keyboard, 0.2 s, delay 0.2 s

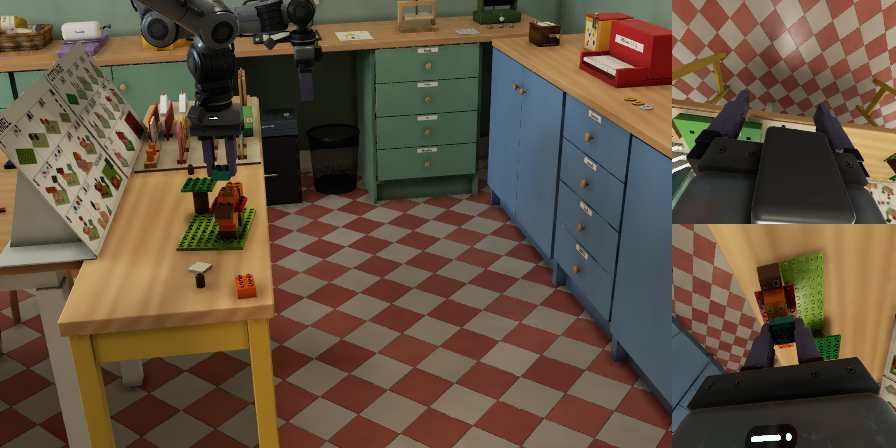R -239 492 1412, 0 100 0, -100 0 5, 31. L -99 495 2014, 0 100 0, 9 0 -100, 94. Base. Camera 1389, -2 40 92, 100 4 0

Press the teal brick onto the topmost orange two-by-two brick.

R> d3 f16 w12 x9
